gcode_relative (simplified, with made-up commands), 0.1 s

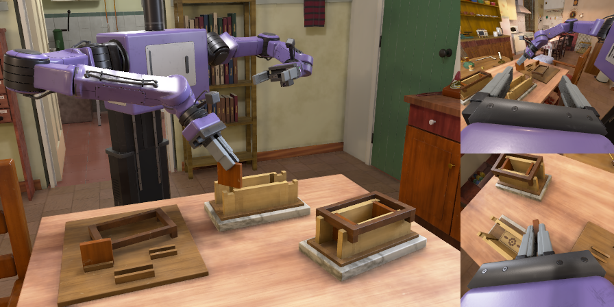R 576 -211 978, 68 16 -72, 23 -97 0, 10. L 408 156 1112, 12 -99 -7, -98 -11 -17, 94. Base. Camera 1216 -881 1311, -65 69 -32, 73 68 -3

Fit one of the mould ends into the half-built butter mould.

T1 G91 G1 X2.5 Y15.6 Z2.9 A0.1 B-0.1 C-4.1 S0.4
